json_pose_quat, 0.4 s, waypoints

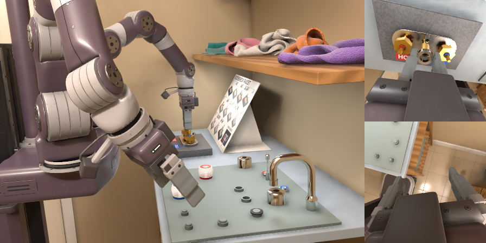R 276 -392 187, 50 23 -83, 43 -90 1, 94. L 400 450 99, -1 0 -100, 1 -100 0, 33. Base. Camera 230 -970 423, 10 97 -21, 99 -12 -6
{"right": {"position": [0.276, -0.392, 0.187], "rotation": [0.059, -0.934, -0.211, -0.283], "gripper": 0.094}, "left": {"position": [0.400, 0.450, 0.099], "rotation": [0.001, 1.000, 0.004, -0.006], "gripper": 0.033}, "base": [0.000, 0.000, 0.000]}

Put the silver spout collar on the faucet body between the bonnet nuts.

{"right": {"position": [0.276, -0.393, 0.187]}, "left": {"position": [0.399, 0.451, 0.094], "gripper": 0.021}}
